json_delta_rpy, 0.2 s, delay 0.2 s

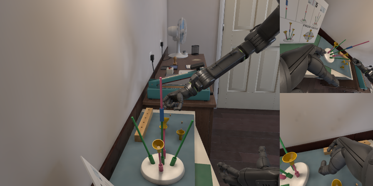R 446 -393 118, 50 59 -64, 73 -68 -6, 19, tips 14 17 90, 14 62 92, 5 37 62, -8 34 55, -18 33 50. L 397 50 191, -22 -96 -15, -88 13 45, 81, tips 13 10 103, 18 -89 104, 3 -90 105, -11 -90 102, -24 -88 86. Base. Camera 678 455 533, -12 -93 -36, -99 15 -5

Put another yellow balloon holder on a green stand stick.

{"right": {"position": {"x": -9.2, "y": -37.6, "z": -25.1}, "rotation": {"roll": -2.6, "pitch": 2.6, "yaw": -4.8}, "grip": 0.25}, "left": {"position": {"x": 0.0, "y": -0.3, "z": 0.0}}}
